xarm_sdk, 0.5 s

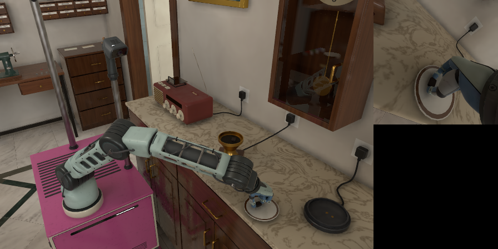R 920 434 18, -1 1 -100, 11 99 1, 14, tips 11 20 104, 13 56 105, 5 37 55, -8 35 49, -18 34 45. Camera 1435 -144 755, -76 44 -49, 52 85 -4
arm.set_servo_cartesian([920.1, 434.4, 17.8, 179.6, -0.6, 173.9])
arm.set_gripper_position(143)
arm.move_thumb(11.5, 20.3, 104.5)
arm.move_index(13.2, 55.5, 104.7)
arm.move_middle(5.4, 37.5, 54.8)
arm.move_ring(-8.1, 34.8, 49.3)
arm.move_little(-18.1, 33.6, 44.8)

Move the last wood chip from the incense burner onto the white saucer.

arm.set_servo_cartesian([919.3, 434.6, 53.8, 179.8, -0.3, 170.7])
arm.set_gripper_position(248)
arm.move_thumb(12.0, 14.7, 104.4)
arm.move_index(13.1, 63.0, 104.7)
arm.move_middle(5.4, 36.8, 60.6)
arm.move_ring(-8.1, 33.8, 53.3)
arm.move_little(-17.7, 32.5, 46.9)
